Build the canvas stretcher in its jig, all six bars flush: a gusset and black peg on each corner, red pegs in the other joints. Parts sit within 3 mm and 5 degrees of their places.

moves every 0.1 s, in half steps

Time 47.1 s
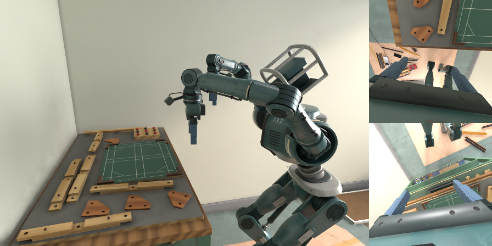C516 R533566564500600500504500400110e582529619 L504578458500600500496500600110e571537428

hold
R500496500 L500496500
R500486500e500486500 L500486500e500486500
R500470500e500470500 L500470500e500470500
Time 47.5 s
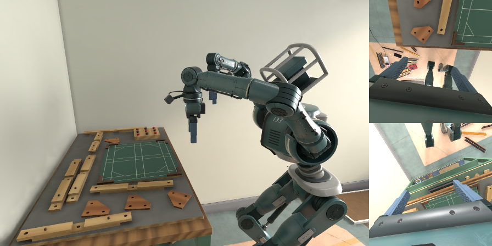C516 R533564564501600500504500400110e582528619 L504575458501600500496500600110e571536429

R500458500e500460500 L500458500e500460500
R500450500e499456497 L500450500e498456504
R500450500e501456498 L500452500e499456502
R500456500e500458500 L500458500e500458500
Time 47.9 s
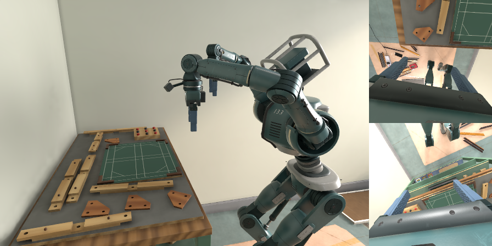C516 R533553564500600499504499400110e582518619 L504565458500600500496500600110e571527429

R500458500e500458500 L500458500e500458500
R500460500e500458500 L500458500e500458500
R500460500e500458500 L500458500e500458500
R500460500e500458500 L500458500e500458500
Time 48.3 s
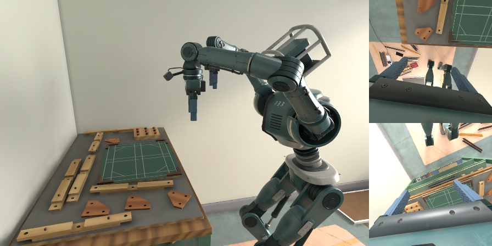C516 R533544564500600500504500400110e582509619 L504556458500600500496500600110e571518429

R500458500e500458500 L500458500e500458500
R500458500e500458500 L500460500e500458500
R500462500e499460502 L500464500e501460498
R500474500e500462504 L500474500e500462496
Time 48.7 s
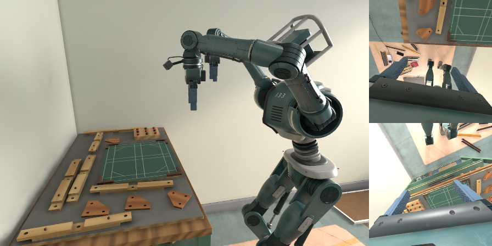C516 R533535564500600500504500400110e582500619 L504547458500600500496500600110e571509429

R500488500 L500488500
hold
hold
hold
hold
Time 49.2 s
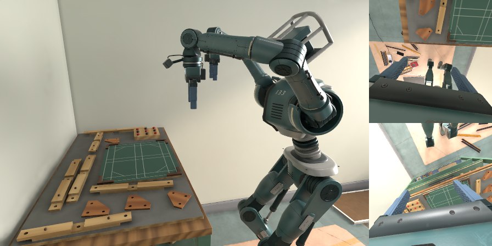C516 R533535564500600500504500400110e582497619 L504547458501600500496500600110e571506428

hold
B501499503
B502497510
B504494518
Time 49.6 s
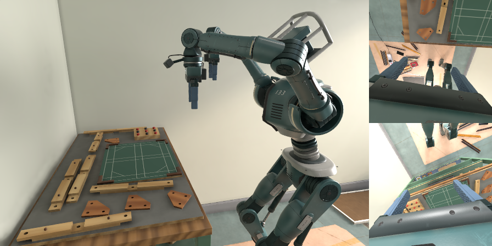C516 R532534563500600500505500400110e580497619 L505547457500600500495500600110e572506428

B507492527
B509489535
B510487542
B512485549
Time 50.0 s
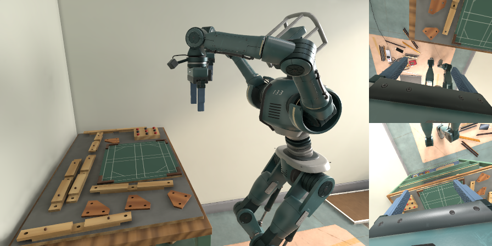C516 R524535556500600500517500401110e567497618 L509547448500600500483500599110e578506427

B514483556
B516481562
B517480567
B518479571
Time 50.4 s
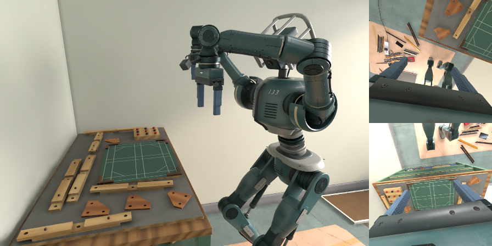C516 R513535545501600500533500405110e543497612 L516547436500600500467500594110e589506427

R500500500 B519477575
B520476578
B521476580
B521476582
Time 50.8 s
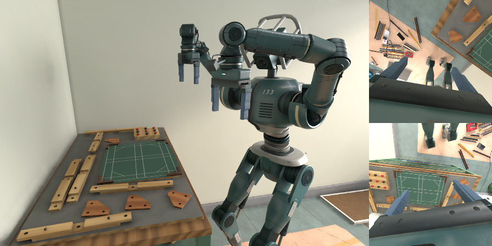C516 R500535524501600500556500417110e515497599 L532547419500600500443500582110e603506429

B521476583
B521476582
B521476580
B520476579
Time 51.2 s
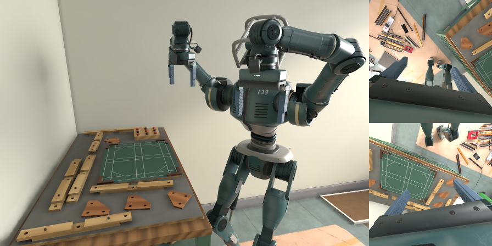C516 R493535502501600500575500434110e489497578 L550547408500600500425500566110e617506436

B519477576
B519479572
B518480568
B516481562
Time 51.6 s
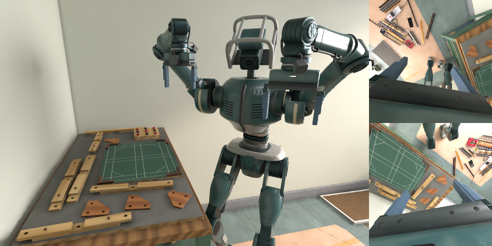C516 R492535481501600500588500452110e472497554 L568547402500600501412500548110e627506444

B514483556
B512485550
B510487543
B509489536
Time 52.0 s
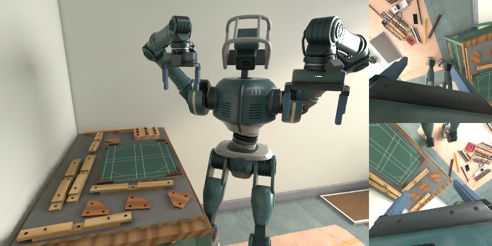C516 R494535468501600500594500465110e463497536 L581547401500600501406500535110e634506451

B507491528
B505494520
B502496512
hold
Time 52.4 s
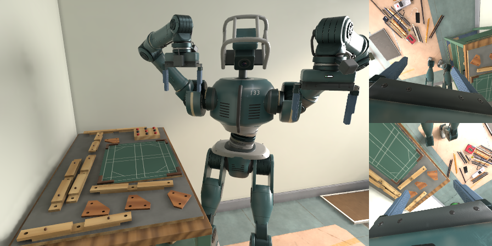C516 R495535463501600500595500470110e460497528 L585547401500600501404500529110e636506454

hold
hold
hold
hold
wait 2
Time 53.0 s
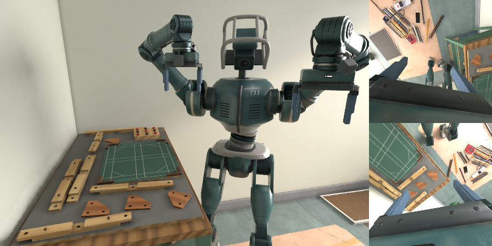C516 R495535464501600500595500470110e460497528 L585547401500600500404500530110e636506454

R496500494498504499500
R488500483496510496500
R476500468495518493500e482520487
R462502454492528489500e473532478
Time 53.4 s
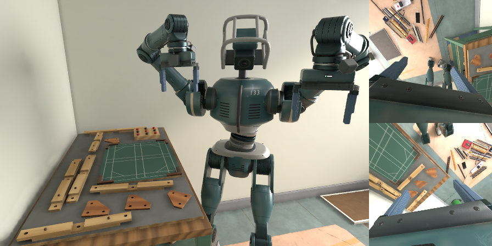C516 R491534459504600497592495460110e458499526 L585546401500600500405500530110e636506454

R446508442489538486500e467542477
R428512435488550483500e462550478
R407520431489560481500e459558479
R386534429490570479500e458566481
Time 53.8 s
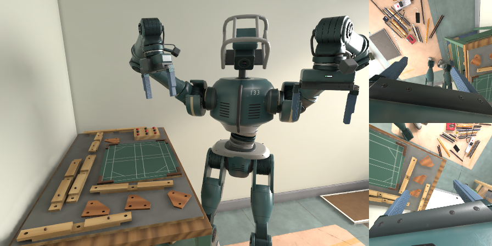C516 R477537446513598487572482433110e450510521 L585546401500600500404500530110e636506454

R362550435493578479500e456574485
R342568450497586479500e457580492
R322586471502594479500e459582502
R311604497507598481500e463582511
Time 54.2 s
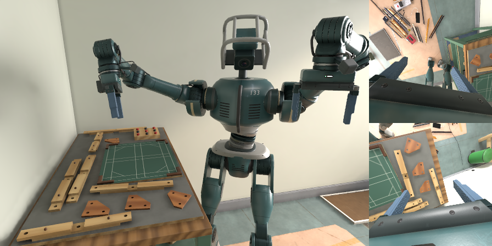C516 R438555436516596475505474403110e441527519 L585547401500600500404500530110e636506454

R308618527510600485500e465578516
R310628557515600487500e471576526
R321628585518596491500e476568530
R338620604520590496500e481560533
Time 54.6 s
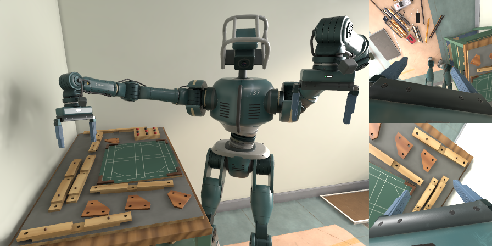C516 R403579448508597478443486419110e435543524 L585547401500600500404500530110e636506454

R357610621521584499500e485552535
R381596626520574501500e488542537
R407578619519562503500e492534534
R431558602516550504500e494526526
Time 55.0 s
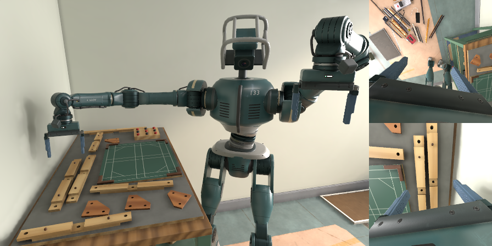C516 R375602477498600493406496465110e432552531 L585546401500600500404500530110e636506454

R453540580514536503500
R471524553508522502500
R487512525504510502500
hold
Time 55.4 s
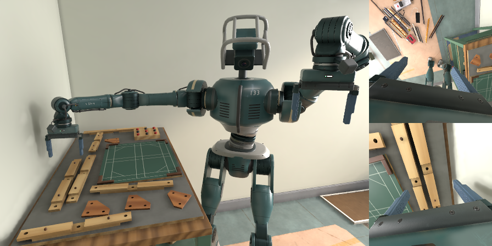C516 R370606487497600498402496479110e432555534 L585547401500600500404500530110e636506454

hold
hold
hold
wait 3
R500500500500500500460
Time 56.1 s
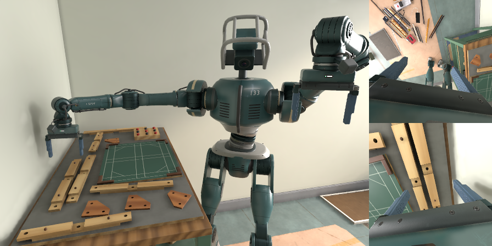C516 R370606487496600498402496478110e432555534 L585547401500600500404500530110e636506454

R500500500500500500460
R500500500500500500460
R500500500500500500460
R500500500500500500460
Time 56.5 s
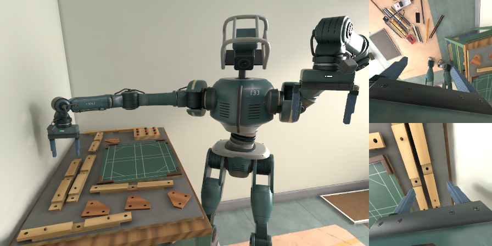C516 R370606487496600498402496478080e432555534 L585547401500600500404500530110e636506454

R500500500500500500462
hold
hold
hold
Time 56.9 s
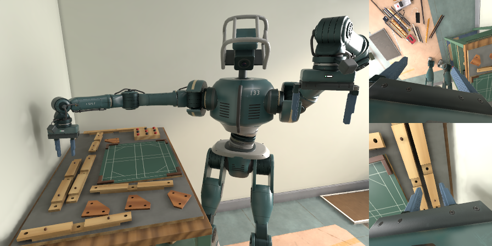C516 R370606487496600498402496478042e432555534 L585547401500600500404500530110e636506454

hold
hold
hold
R500512500
R500536500501500498500
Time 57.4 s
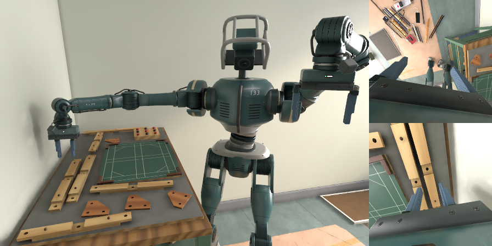C516 R370608487497600498402496478042e432555534 L585547401500600500404500530110e636506454

R500564500
R501586498501500498500
R501584498501500498500
R501564498501500498500
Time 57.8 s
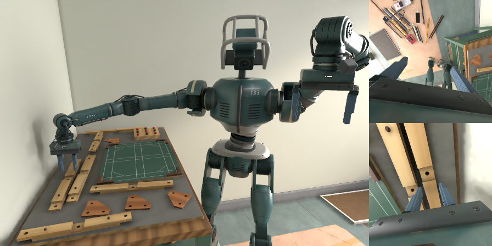C516 R370625487498600500402498478042e432561531 L585547401500600500404500530110e636506454

R500544500
R500530500
R500518500
R500508500
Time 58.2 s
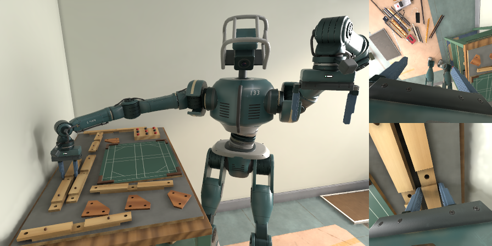C516 R370631487498600500402498478042e433564529 L585547401500600500404500530110e636506454

hold
hold
R500500500500500500460
R500500500500500500460
R500500500500500500461
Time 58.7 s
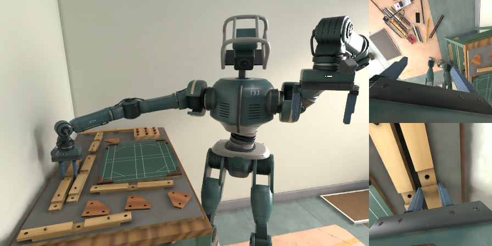C516 R370631487498600500402498478036e433564528 L585547401500600500404500530110e636506454

hold
R500496500
R500480500
R503460504
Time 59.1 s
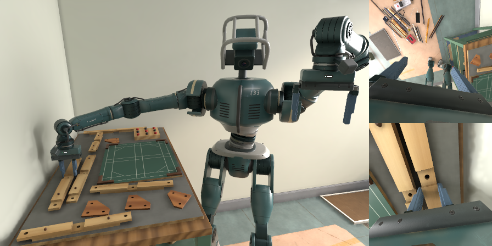C516 R370628487498600500402498478035e433564529 L585547401500600501404500530110e636506454

R512444517
R525438535
R539446555
R552462571498500499500
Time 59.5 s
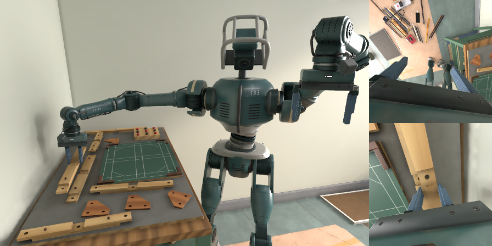C516 R377616496497600499402497478035e431558546 L585547401500600501404500530110e636506454

R556478580
R558490581499500497500
R559498579497500496500
R559504579
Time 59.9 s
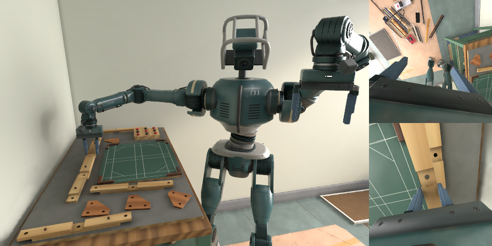C516 R387614511498600498402497478035e435554571 L585547401500600501404500530110e636506454

R558514581
R555524577498500499500e544482582
R548528564e540490567
R536526549
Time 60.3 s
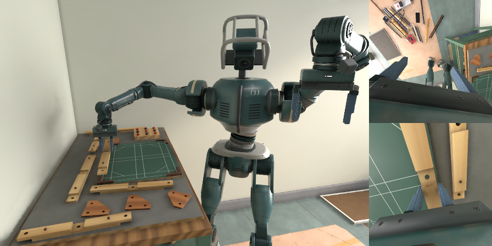C516 R400619528498600497402497478035e444551588 L585546401500600500405500530110e636506454

R521518529499500497500
R511512514
hold
hold
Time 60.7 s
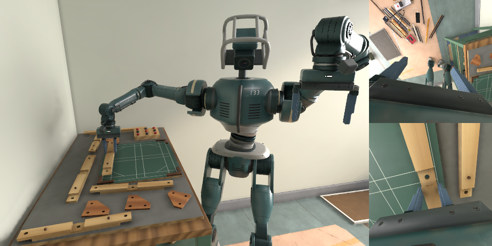C516 R402621531499600497402498478035e446550592 L585547401500600501404500530110e636506454

hold
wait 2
R498508499
R498518499
R499520502
